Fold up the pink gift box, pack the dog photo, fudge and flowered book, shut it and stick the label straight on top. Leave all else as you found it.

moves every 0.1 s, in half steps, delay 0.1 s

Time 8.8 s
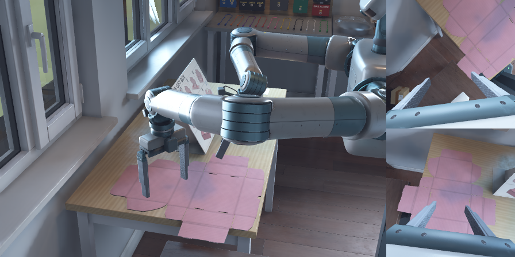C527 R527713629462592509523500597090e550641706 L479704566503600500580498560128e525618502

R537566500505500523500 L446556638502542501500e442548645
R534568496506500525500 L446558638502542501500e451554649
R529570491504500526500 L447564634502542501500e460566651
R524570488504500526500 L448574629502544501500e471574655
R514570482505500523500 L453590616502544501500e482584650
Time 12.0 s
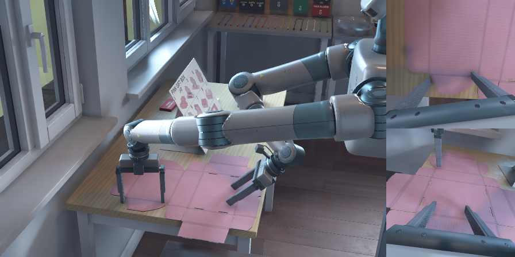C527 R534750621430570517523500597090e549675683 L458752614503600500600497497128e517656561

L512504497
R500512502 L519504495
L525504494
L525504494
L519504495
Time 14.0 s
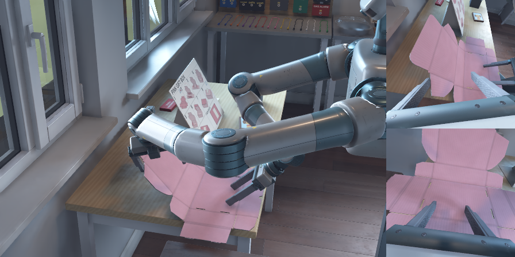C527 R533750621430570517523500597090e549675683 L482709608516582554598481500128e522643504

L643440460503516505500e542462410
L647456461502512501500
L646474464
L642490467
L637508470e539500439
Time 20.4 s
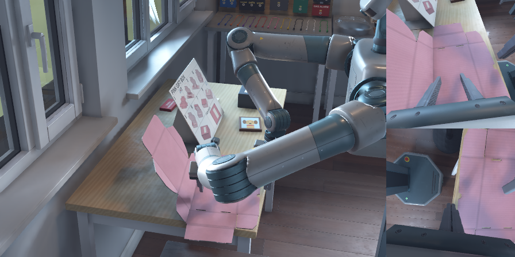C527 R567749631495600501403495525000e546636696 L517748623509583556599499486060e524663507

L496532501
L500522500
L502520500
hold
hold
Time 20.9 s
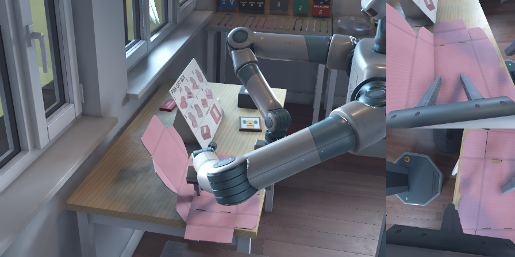C527 R567749630495600501403495525000e546636696 L515750624508582556599500486060e524664508

hold
hold
R497510503
R493522504
R491526504e503526505
R488520503e506528515
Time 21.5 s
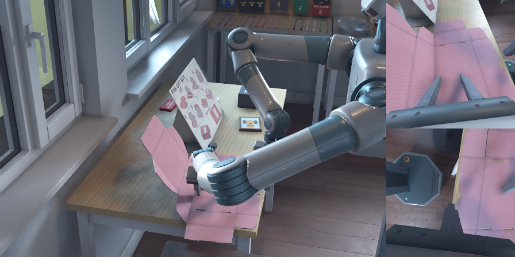C527 R566752631495600501403495525000e546639697 L515750624508582556599500486060e524664508

R482510504e508524519
R476504504e510520524
R474502504
R481500505499500502500
R488496503491500506500
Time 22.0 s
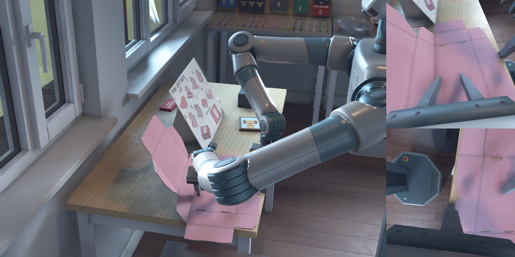C527 R563753631496600501403496525000e547642701 L515750624508582556599500485060e524664508

R492490502481500508500 L502520500498500500500
R490486502464498513500
R490480502450492514500
R486472503441476512500e602512661
R481462507443462511500e601490641
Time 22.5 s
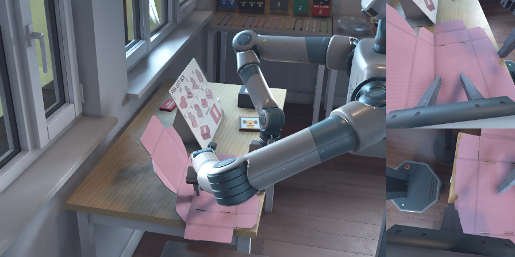C527 R563751631492598483403496524000e555644715 L515750624508582556599500486060e524664508

R473452506459466510500e577474601
R464444506e546468555
R456442504497502505500e517468521
R446448505507516504500
R438460506507518504500
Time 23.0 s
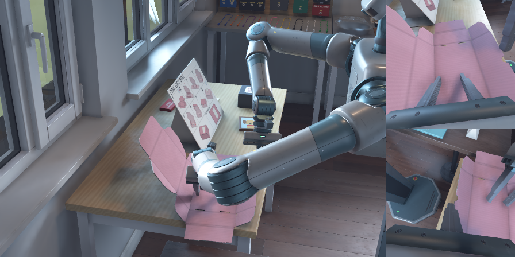C527 R559742632494590457400497507000e569640735 L515750624507582556599501486060e525664508

R432472508
R426484509
R424498510
R430508510
R437514511
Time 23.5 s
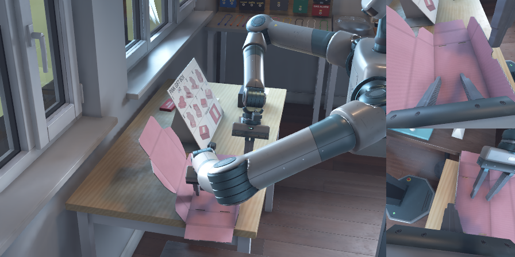C527 R545736634490591460401495514000e567633733 L515750624508582557599500486060e524664508

R445522509
R453528509
R464528506
R477526505
Re491506488
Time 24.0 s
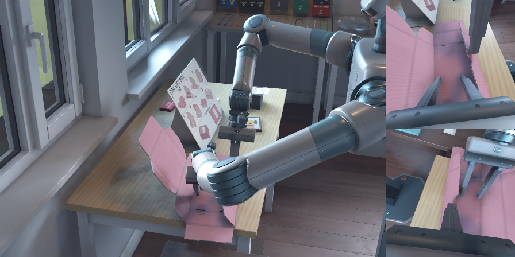C527 R535740635489591460401495514000e565634731 L515750624508582557599500486060e524664508

R495510503
hold
hold
hold
hold
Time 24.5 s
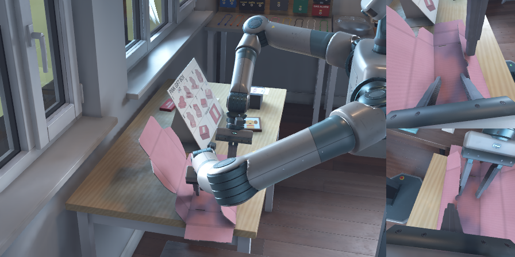C527 R533742636489591460401494515000e564634730 L515750624508582557599500486060e524665508

R500506502
hold
hold
hold
R511488504502498500500
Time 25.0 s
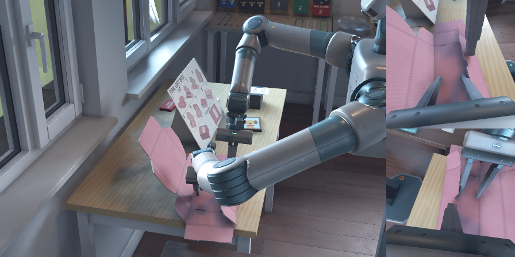C527 R533742636489591460401494515000e564634730 L515750624508582557599500486060e524665508

R524472505502496500500
R544462502506496499500
R563462496508498498500
R576474490514500497500
R584486489520500497500
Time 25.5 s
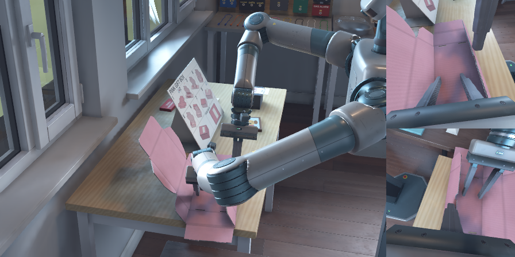C527 R539737636490592462401495513000e565630731 L515750624508582557599500486060e524665508

R586496488526502496500
R582500491530506495500e454494435 L508520498494502499500
R567504513525530492500e470504462 L504520501484500502500
R548508536516556488500e498520499 L503520503470498503500
R536510555509578488500e520536534 L501522504460498505500
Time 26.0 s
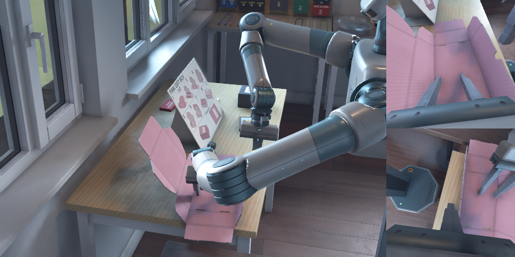C527 R556735634491597479402495517000e559629723 L515750624507583555599500486060e524664509

R529512563505586486500e531538544 L501522506454498507500
R527514563505588488500e531538546 L501522504454498507500
R525514562505588486500 L501522504458500506500
R521516563505586486500 L500520502472500503500
R517518562505586488500
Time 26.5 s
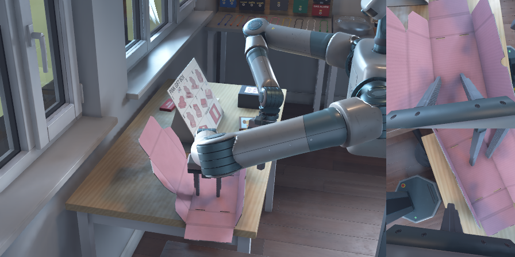C527 R563738648491599490434502575000e567639733 L515751624503597524599500487060e516655530

R513520563506586488500
R506522562507588488500e538526538
R503524563507588486500e539524536
R500524560505582488500e536516533
R502518543504558491500e528516522
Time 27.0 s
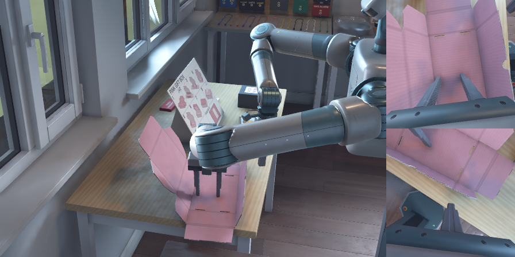C527 R565743661498600498493501600000e576645742 L515751624503598520599500487060e516654532

Re516508515
hold
R500500500500502500500
hold
hold
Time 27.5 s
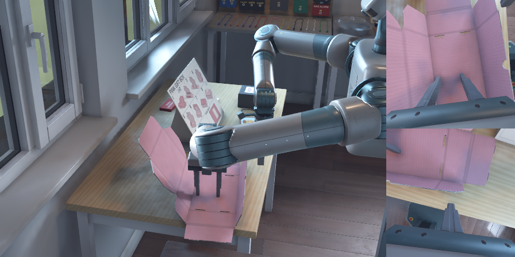C527 R565745666500600500513500599000e578646743 L515751624503598520599500487060e516655532

R455504511
R413506523e490482492
R391502528e488478491
R401494523e485476489
R414490508
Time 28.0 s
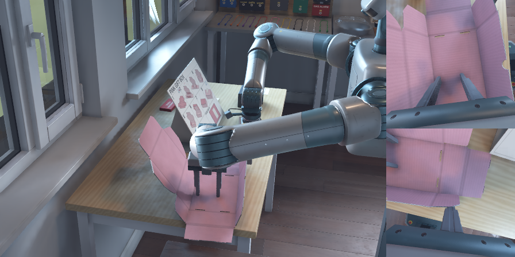C527 R552745669501600500513500599000e577644743 L515751624503598520599500487060e516654532

R420490492
R425488470
R433488452
R450492436 L502516501
R466496426e447502439
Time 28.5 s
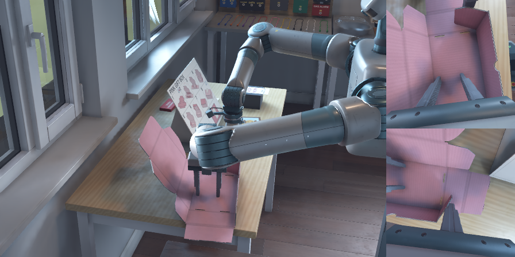C527 R535743663501600500513500599000e568642734 L514751624503598520599500488060e516655532

R488498423
R503500425
R511502444
hold
R495504522
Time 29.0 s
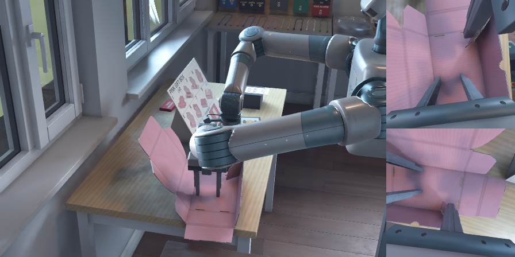C527 R534743650500600500513500599000e560643724 L514751624503598520599500488060e516654532

R476502571
R457496613499500506500e553486568 L502516501500500500500
R437484626501500512500e558474571
R413464617502500518500e548464556
R385446595503500522500
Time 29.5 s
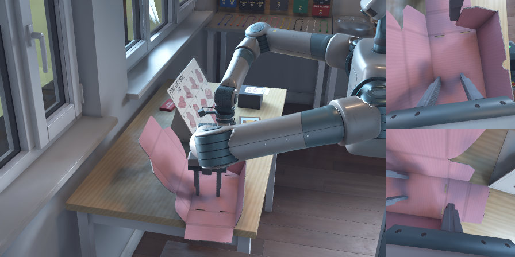C527 R524741670495600500512501599000e569639735 L514751624502598520599500488060e516654532

R362446569504500524500
R351458547504500524500
R359490531505500521500e467504467
R379518518505500519500
R423552506503500514500
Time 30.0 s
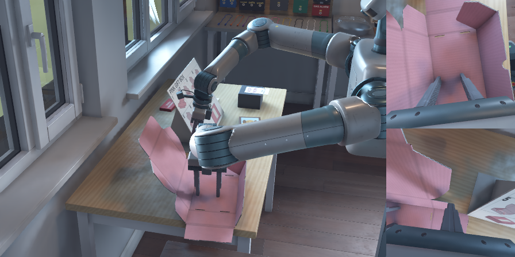C527 R497734680481598502512500599000e568637735 L514751624502598520599500488060e516654532

R472570496
R535562482
R579538469e516520517
R595506467e522500526
R599494466e520492522
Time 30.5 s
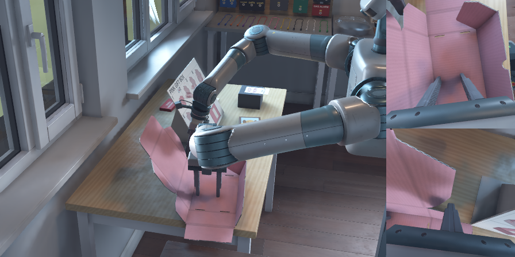C527 R499742679474597504513500599000e568642734 L514751624502598520599500488060e516654532

R588504455e509500510
R564496448e494502493
R548496433e480506478
R534498424e469508464
R514500419e460512452
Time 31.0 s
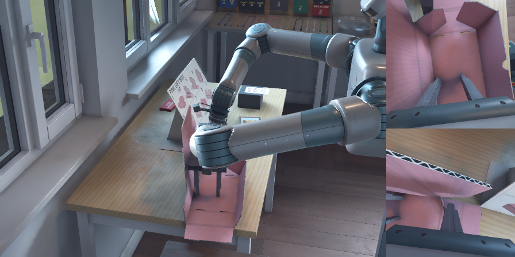C527 R513742667476597503512500599000e567642732 L514751624502598520599500487060e516654532

R500500420e456510445
R483500426e455510439
R475500436e460506444
R478500458
R494500485
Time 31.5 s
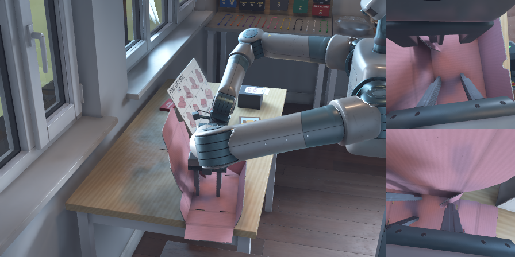C527 R511743653476597503512500599000e559644723 L514751624502598520599500487060e516654532

R534500533499500494500
R577504581498500490500
R594508620496500484500e582488604
R588510631496500484500e593488606
R558506597e566488569
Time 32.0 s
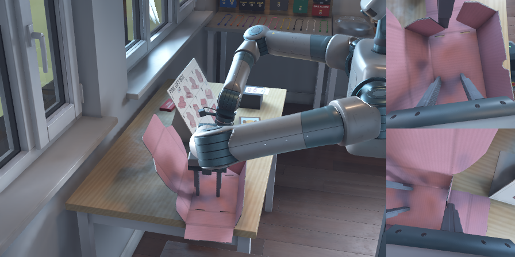C527 R523744668483599502512500599000e569642736 L514751624503598520599500487060e516654532

R531502552500500492500
R510502516501500496500
hold
hold
hold
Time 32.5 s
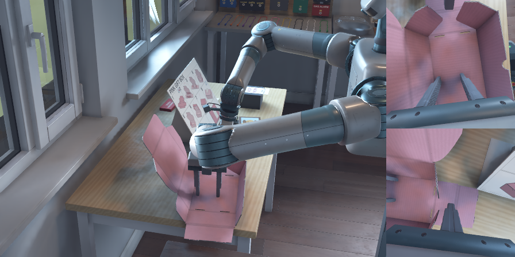C527 R527744674486599501512500599000e574641740 L514751624503598520599500487060e516654532

R509502539490500486540
R516508578481500474540
R518516603482500475540
R516524595489500486517
R511532563
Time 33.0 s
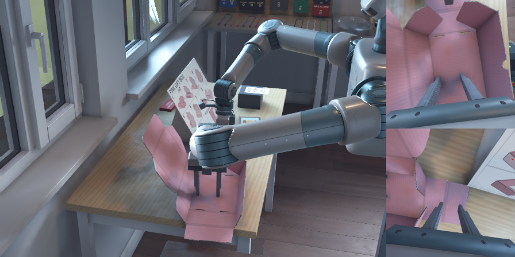C527 R529746687498600493513507599054e581642746 L514751624502598520599500487060e516654532

R507536529
R502532501
R500524490
R498514482e483504488
R497506478
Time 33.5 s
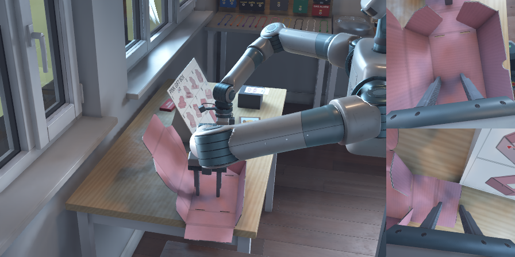C527 R530752692499600493513507599054e585645749 L514751624502598520599500487060e516654532

R497504478
R498502482
R499500488
R499498488
R499494488497498505500
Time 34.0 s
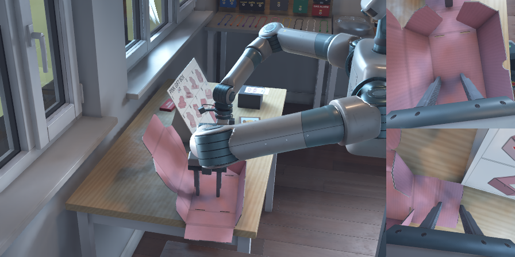C527 R530752691499600495513505599055e583645747 L514751624502598519599500488060e516654532

R499490488498498511500
R499486488499500521500
R499480488500500527500
R498474484500500533500
R498466482500498533500 L502516501
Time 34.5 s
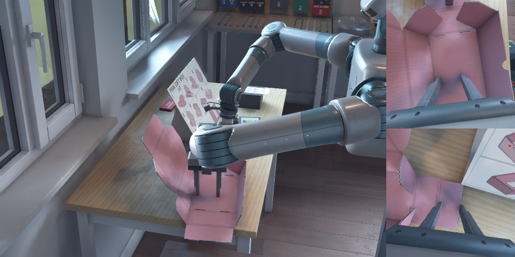C527 R530750690485599497512505599055e587644751 L514751624502598519599500488060e516654532

R498458474498498527500
R496450466498498519500
R495448454e488480495
R494450440e472476484
R492460424
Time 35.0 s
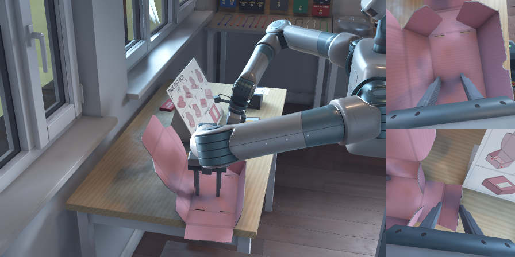C527 R529740686472596499511505599055e589642752 L514751624502598519599500488060e516654532

R490474414
R491496420
R491514428
R495526444
R497528460
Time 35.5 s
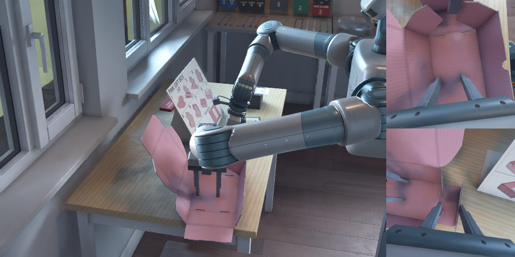C527 R527739670472596497511506599054e578644744 L514751624502598520599500488060e516654532

R498520476
R499514496e494506493
R506510542506502501500e515496513
R511510584512504499500e534486529
R511508580512504499500
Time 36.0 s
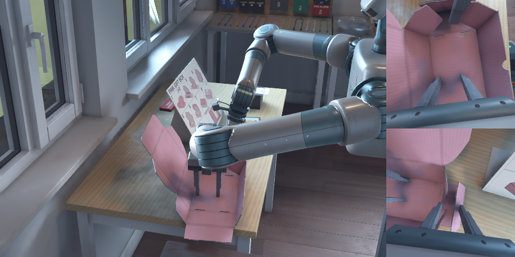C527 R528743673472596500511503599054e578645744 L514751624503598520599500488060e516654532

R507504548
R502500516
hold
hold
hold
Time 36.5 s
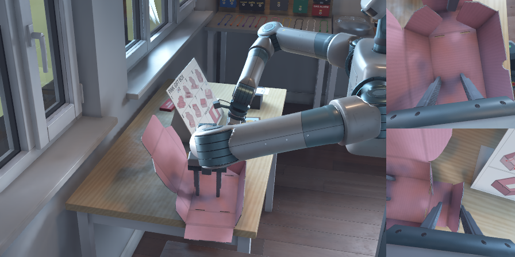C527 R528743679473596503513500599054e581644746 L514751624502598520599500488060e516654532

hold
hold
R500500498
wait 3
R499500496500500500460
R499500494500500500460
R501500496500500500461
R501496498
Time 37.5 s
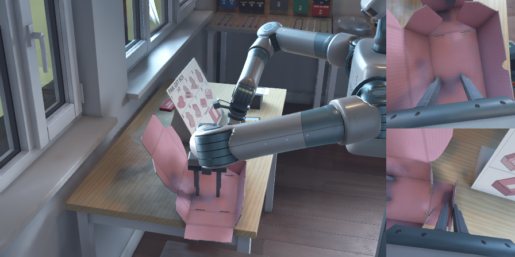C527 R528743679473596504513499599002e581644746 L514751624502598520599500487060e516654532

R500480490
R499462486498500500500
R498442474502502500500
R497432460508504500500
R493430444514506499500e432456440 Le502514500
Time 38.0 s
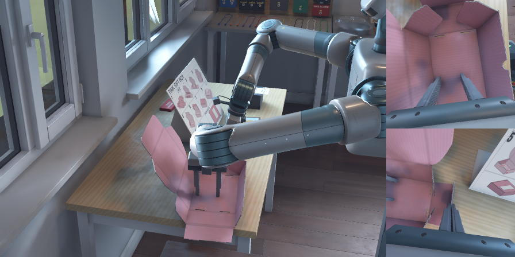C527 R528735677473596508513495599002e577639743 L514751624502598519599500487060e516654532

R492438430518508498500e414454413
R489450420520508497500e408466396
R489464416522510499500e407478386
R490480424520510499500e421494391
R491492436515512501500e439500407
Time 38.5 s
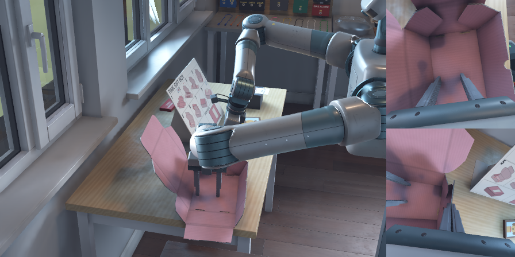C527 R526725664476594525515478596002e562632727 L514751624502598520599500487060e516654532

R495498460508510500500
R497502480
hold
R501502504497506503500
R505508530490504502500
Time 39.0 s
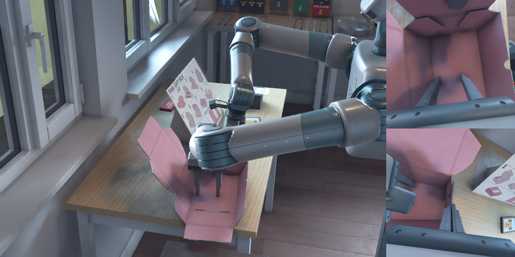C527 R525724657477592531517473595002e554631714 L514751624503598520599500487060e516655532

R507514558482502504500
R511530580478500503500
R511542584476500504500e583528610
R507538558
hold
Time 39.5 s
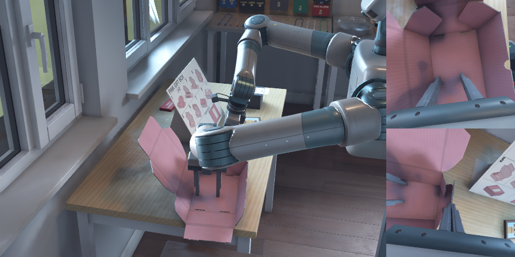C527 R527729671475595518515485598002e567634734 L514751624502598520599500487060e516654532

R501510504
hold
R499504496
hold
R500504498496504501540 L502516501502500500460
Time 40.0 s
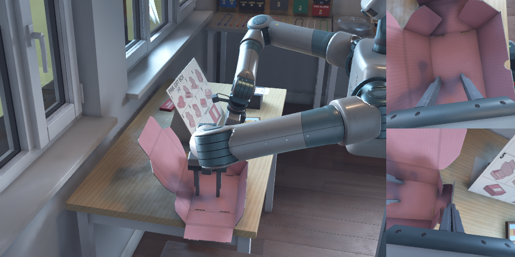C527 R528729672475595519515485598002e568634735 L514751624502598520599500487060e516654532

R499504496496504501540 L502516501502500500460
R500502498497504503540 L502518500502500500460
R500500500499502502522 L502516500502500500479
hold
hold
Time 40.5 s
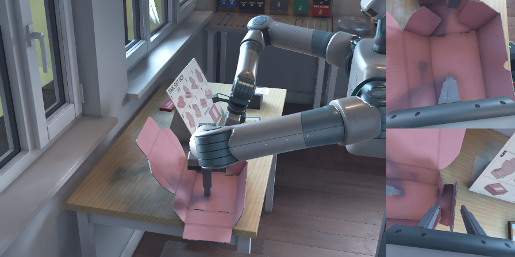C527 R527730672474595517517487598064e569635735 L514751625502598520599500487000e516654532

R501494504492498500500
R502482510478494501500
R503456514472494504500 L507498484498484499500
R503424512 L509464459495456495500
R499416488492482500500 L521434431492432494500e504458439
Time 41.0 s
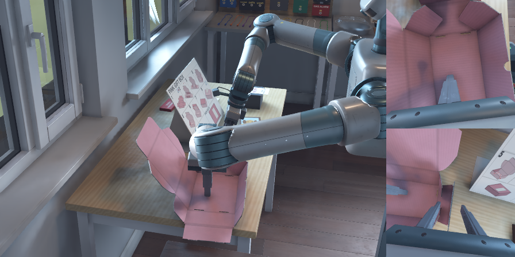C527 R527724674473596505514499599064e578633744 L515751623502598519600499496000e516654530

R497434451499456496500 L531410415492418494500e506442431
R494470421505430495500e465470465 L548412407490414492500e512446427
R490504412504418493500e450488452 L558418406489412490500
R488526413506414492500e445500449 L569430410488412491500
R488538414504412493500e444512443 L578442412488414491500
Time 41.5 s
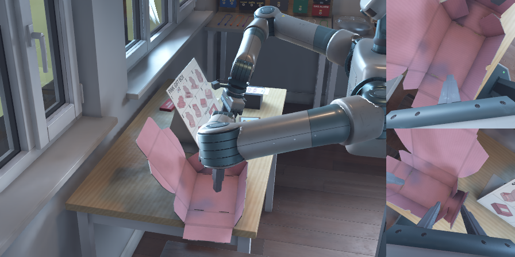C527 R525718660477597495468498595064e572626738 L524733604497599513583496556000e519643514

R491546420505412495500e445520443 L591462415488414491500
R493552426505412495500e451526448 L602480418488414491500
R496564437505412495500e452534446 L613496422488414491500
R496574449504412493500 L616504423488412491500
R495582462504412493500 L596502438490428492500
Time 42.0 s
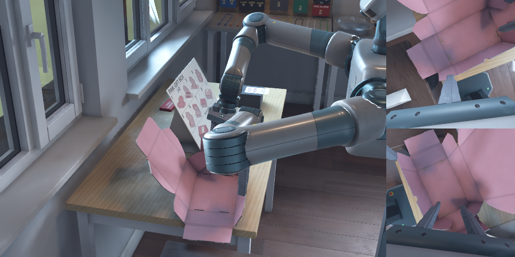C527 R524728646487598488421497561064e563630729 L543728588497600504539498592000e521643507

R499590469503414493500 L561502461495456495500
R499574478503428495500 L527500483497482497500
R501544487502456500500
hold
hold
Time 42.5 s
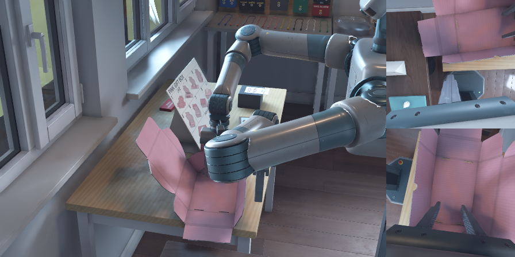C527 R523744641498599486401500514064e557640719 L552729582500600500513500599000e522646504

hold
hold
R500500500
hold
R502510500 L500516500
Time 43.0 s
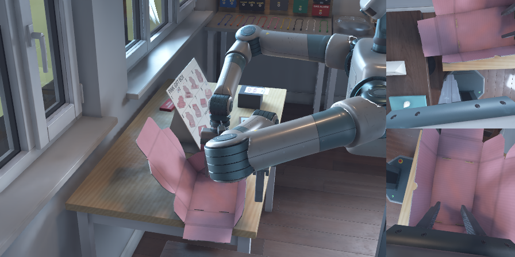C527 R523744641498599486401500514064e557640719 L552729582500600500514500599000e522646504

R501530498500498500500 L498546500
R501544498e492528485 L496574501500498500500
R500544498 L492588502
R500534500 L476576504
R502524501 L449552504
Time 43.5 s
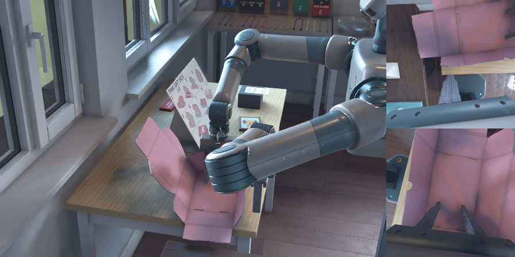C527 R523751640498599486401500513064e556644717 L550743582501600500513500599000e524656504

R502516501 L427522505e502490491
L417500503
L418488509
L421484521
L431484539
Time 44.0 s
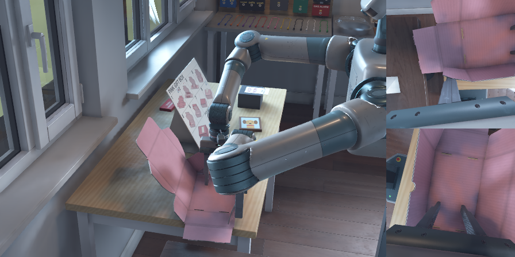C527 R523752640498599487401500513064e556645717 L534744584500600500513500599000e524653503

L443486556
L461492569
L478494579e474498580
L498498581
L516498578
